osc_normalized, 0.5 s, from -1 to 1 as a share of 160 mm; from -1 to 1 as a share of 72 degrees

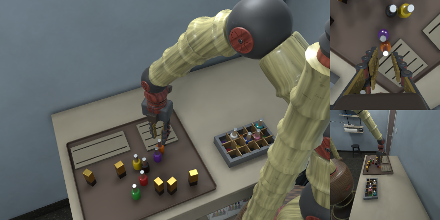R 417 385 113, 0 0 -100, 40 92 0, 28. Base. Camera -234 344 1011, 65 2 -76, -1 -100 -3

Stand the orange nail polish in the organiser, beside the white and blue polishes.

[0.003, 0.010, -0.151, 0.000, 0.000, 0.000, 0.57, 0.000, 0.000, 0.000]
